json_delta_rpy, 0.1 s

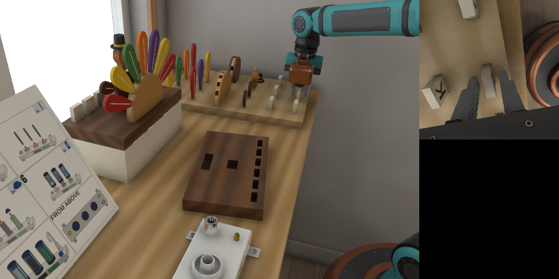R 482 -333 55, 0 -1 -100, -100 -3 0, 28. Base. Camera 395 855 554, 27 -82 -51, -95 -33 3

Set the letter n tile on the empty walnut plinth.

{"arm": {"grip": 0.03}}
